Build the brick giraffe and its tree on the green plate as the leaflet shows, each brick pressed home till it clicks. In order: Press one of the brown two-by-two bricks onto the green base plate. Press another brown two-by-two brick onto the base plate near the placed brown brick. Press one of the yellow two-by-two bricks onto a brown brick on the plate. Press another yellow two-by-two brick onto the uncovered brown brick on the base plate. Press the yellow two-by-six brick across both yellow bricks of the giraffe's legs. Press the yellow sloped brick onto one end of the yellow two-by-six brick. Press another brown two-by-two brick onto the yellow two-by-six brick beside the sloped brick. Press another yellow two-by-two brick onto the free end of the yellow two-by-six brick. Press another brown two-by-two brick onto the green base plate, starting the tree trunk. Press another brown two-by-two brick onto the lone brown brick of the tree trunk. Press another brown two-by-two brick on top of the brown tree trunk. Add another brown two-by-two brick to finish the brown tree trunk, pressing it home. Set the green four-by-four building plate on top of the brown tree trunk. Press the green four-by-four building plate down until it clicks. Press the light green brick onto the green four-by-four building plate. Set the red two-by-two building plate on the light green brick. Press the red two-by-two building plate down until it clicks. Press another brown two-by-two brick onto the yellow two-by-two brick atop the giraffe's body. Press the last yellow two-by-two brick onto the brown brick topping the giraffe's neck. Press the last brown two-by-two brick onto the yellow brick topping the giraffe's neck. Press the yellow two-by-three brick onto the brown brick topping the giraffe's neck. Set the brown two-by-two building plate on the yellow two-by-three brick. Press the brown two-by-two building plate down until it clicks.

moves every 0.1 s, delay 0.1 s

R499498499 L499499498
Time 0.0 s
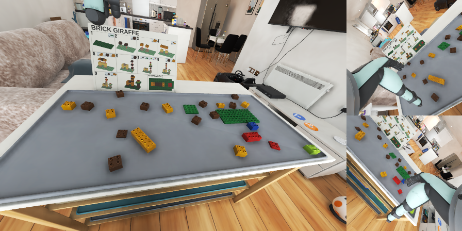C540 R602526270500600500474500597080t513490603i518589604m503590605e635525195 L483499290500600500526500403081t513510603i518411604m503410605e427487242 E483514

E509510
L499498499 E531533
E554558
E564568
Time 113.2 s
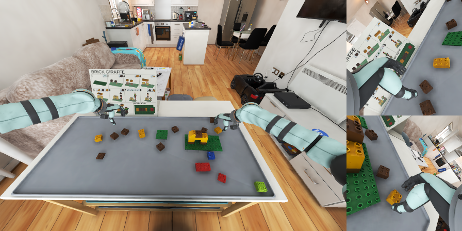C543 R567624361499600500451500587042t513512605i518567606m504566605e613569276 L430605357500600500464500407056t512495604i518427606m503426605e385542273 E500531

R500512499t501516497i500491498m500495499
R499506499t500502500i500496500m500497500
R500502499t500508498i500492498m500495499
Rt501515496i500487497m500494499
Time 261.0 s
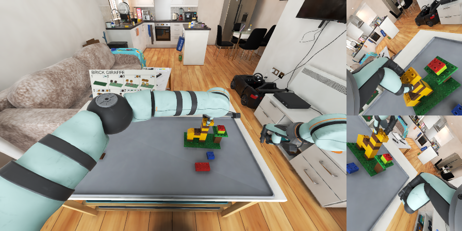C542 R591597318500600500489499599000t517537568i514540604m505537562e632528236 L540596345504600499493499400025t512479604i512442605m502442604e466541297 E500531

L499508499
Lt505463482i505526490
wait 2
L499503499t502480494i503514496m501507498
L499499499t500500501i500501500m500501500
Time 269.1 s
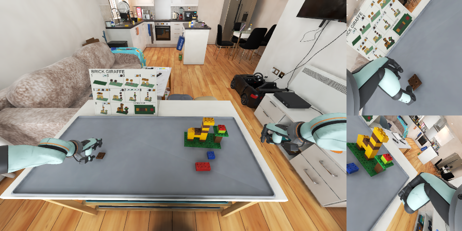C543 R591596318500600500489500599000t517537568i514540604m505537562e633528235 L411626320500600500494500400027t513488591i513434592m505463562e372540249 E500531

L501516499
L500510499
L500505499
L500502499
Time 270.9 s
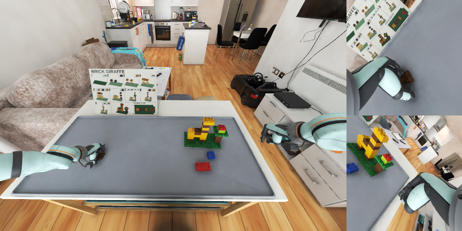C543 R591596317500600500489500599000t517537568i514540604m505537562e633528235 L411634320500600500494500400018t514483590i515442591m505463560e372545251 E500531

hold
L500497500m500500497
L500490500
L502482500m500500498
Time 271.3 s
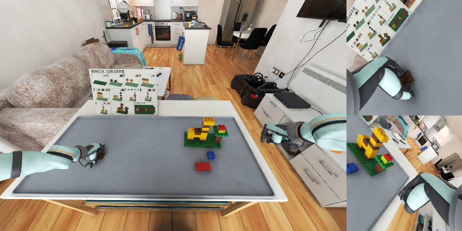C543 R591596318500600500489500599000t517537568i514540604m505537562e633528235 L411634320500600500494500400017t514482591i514442592m505463557e372545251 E500531

L512474501
L524470502e503488506
L534471505e507493515
L542474507e510497523
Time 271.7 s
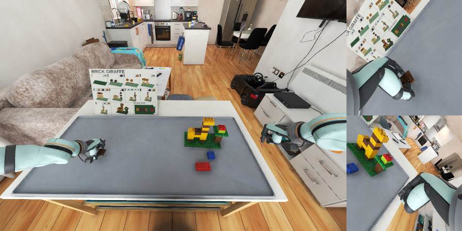C543 R591596318500600500489500599000t517537568i514540604m505537562e633528235 L416624321500600500494500400016t514482591i514442592m505463555e373540251 E500531

L546478508
L548481508
L548482508
L548482507
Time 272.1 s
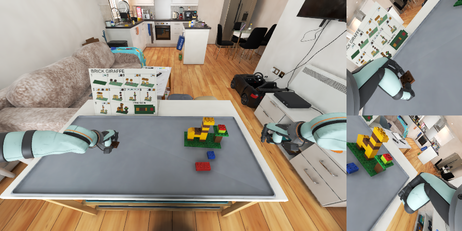C543 R591596317500600500489500599000t517537568i514540604m505537562e633528235 L436614325500600500494500400016t514481591i514442592m505463555e378540262 E500531

L548482507
L548483508
L548483508
L548483507e537494530
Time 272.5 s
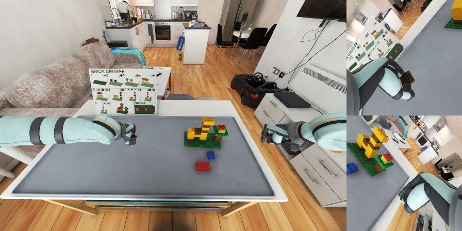C543 R591596317500600500489500599000t517537568i514540604m505537562e633528235 L457607329499600500494500400016t514481591i514442592m505463555e389541278 E500531

L548483507
L548483508501500499500
L547483507
L547483508
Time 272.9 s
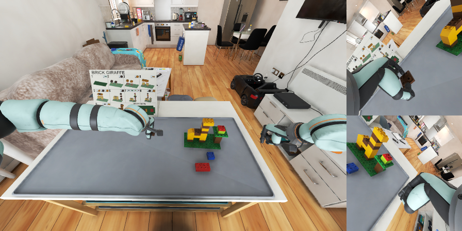C543 R591597318500600500489500599000t517537568i514540604m505537562e633528236 L476602333500600500494500400016t514481591i514442592m505463555e407539291 E500531

L547483508
L547482507
L547482507
L547483507
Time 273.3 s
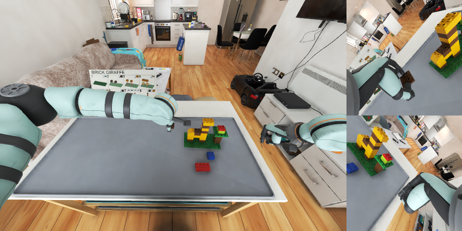C543 R591597318500600500489500599000t517537568i514540604m505537562e632528235 L500594337500600500494500400016t514481591i514442592m505463555e426536298 E500531

L547483508
L547483508
L546485508
L543488507
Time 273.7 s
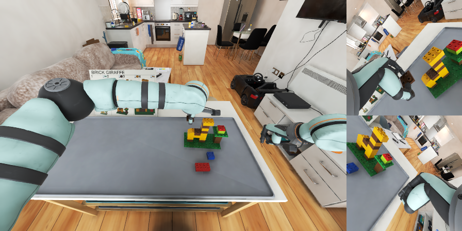C543 R591597318500600500489500599000t517537568i514540604m505537562e632528235 L522587341500600500494500400016t514481591i514442592m505463555e448534299 E500531

L536495506
L527503504
L513508502
L502509501
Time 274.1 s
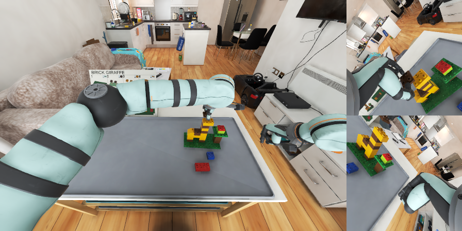C543 R591597318500600500489500599000t517537568i514540604m505537562e632528235 L538585344500600500494500400016t514481591i514442592m505463555e465536296 E500531

L498506500
hold
hold
hold
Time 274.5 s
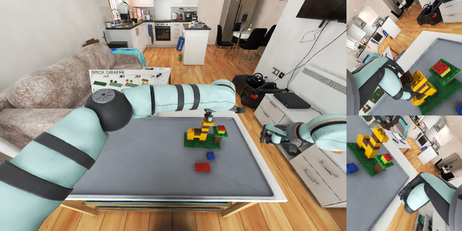C543 R591597318500600500489500599000t517537568i514540604m505537562e632528235 L540589345500600501494501400016t514481591i514442592m505463555e467538296 E500531

hold
hold
L497498499
hold
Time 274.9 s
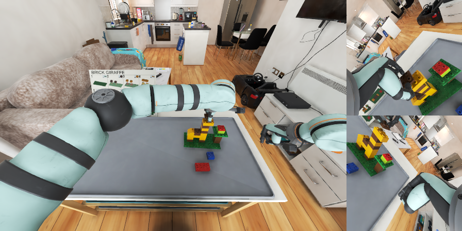C543 R591597318500600500489500599000t517537568i514540604m505537562e632528235 L539589345500600501494501400016t514481591i514442592m505463555e466538296 E500531

hold
hold
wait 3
L498503499500499496500
L498508499501499492500
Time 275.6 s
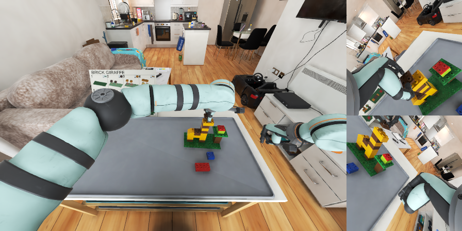C543 R591597318500600500489500599000t517537568i514540604m505537562e632528235 L539589345501600501494501400016t514481591i514442592m505463555e466538296 E500531

L498508499501499494500
L499505499e500502500
L499504499
L499503499
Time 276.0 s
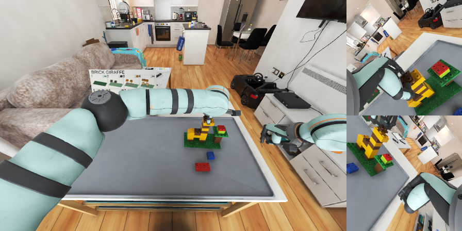C543 R591597318500600500489500599000t517537568i514540604m505537562e632528235 L539592345508600502495502400016t514481591i514442592m505463555e463540297 E500531

L499502499
L499501498
L499501498
hold
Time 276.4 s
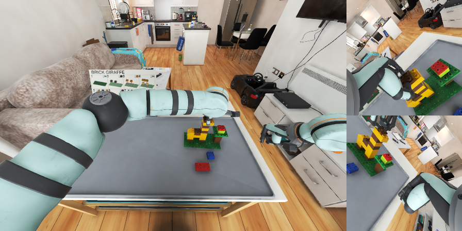C543 R591597318500600500489500599000t517537568i514540604m505537562e632528235 L539593345508600502495502400016t514481590i514442592m505463555e463541298 E500531

hold
L499499499t500499500i501503499
Lt500500501i500501500
L499498499t500501500i500499500
Lt500502500i500498500
L499497499t500503500i500497500
L499496498t499505500i499494500m500500501
L499492498t499509501i499490499m500500504
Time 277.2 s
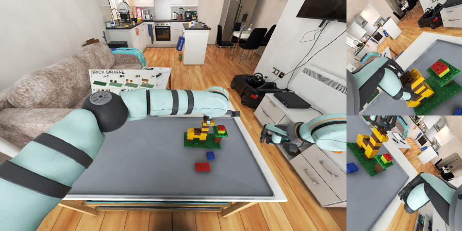C543 R591597318500600500489500599000t517537568i514540604m505537562e632528235 L539593345508600502495502400019t514483591i514440592m505463555e463540297 E500531

L499487499500500501500t499511504i499488503m500500505
L499482499499500502500t499507504m500500505
L499480498499500504500m500500504
L499483499499500505500i500499501
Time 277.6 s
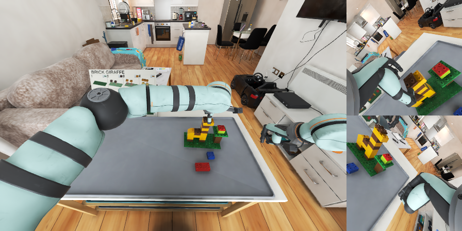C543 R591597318500600500489500599000t517537568i514540604m505537562e632528235 L539588345506600501495501400035t513493594i513428594m505464560e464538297 E500531

L500488499499500505500
L500493499
hold
hold
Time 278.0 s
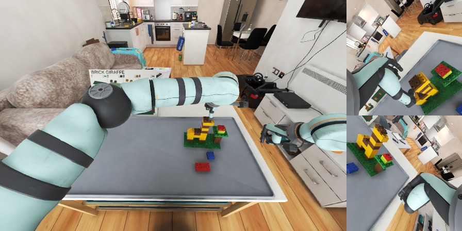C543 R591597318500600500489500599000t517537568i514540604m505537562e632528235 L539583345500600500495500400036t512494595i513427595m505464562e467535296 E500531

Lt501500500
Lt513495502i500494501m500500505
Lt535476500i502479502m499491526
Lt545456489i505466496m497455543
Lt535441475i508465489m498418525
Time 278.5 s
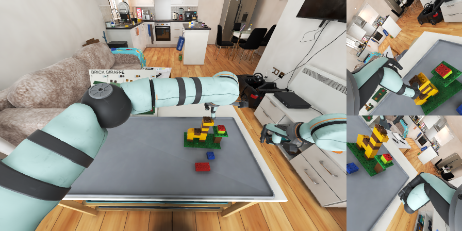C543 R591597318500600500489500599000t517537568i514540604m505537562e632528235 L539583345500600500495500400033t535483598i513414598m504462578e467535296 E500531

Lt506439467i507477488m500417497
Lt488456474i505486489
Lt486477486i502495495m501487492
Lt492495499i498507507m500505504
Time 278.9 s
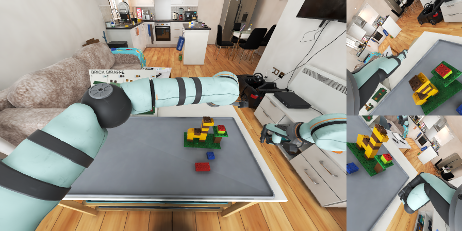C543 R591597318500600500489500599000t517537568i514540604m505537562e632528235 L539584345500600500495500400027t554418565i521383584m504375589e467535296 E500531

Lt496511508i493533521m499538517
Lt490524511i492559523m500574500
Lt480535507i496565512m501575473
Lt472537496i500548502m502550461
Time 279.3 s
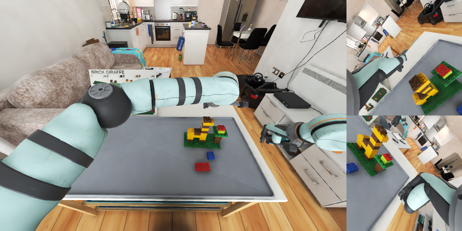C543 R591597318500600500489500599000t517537568i514540604m505537562e632528235 L539584345500600500495500400000t543429574i514422607m503432603e467535296 E500531

Lt479527496i501526497
Lt489515495i500508498
Lt496505498i500504499m500502494
L498499498t499501499i500503499m500500495
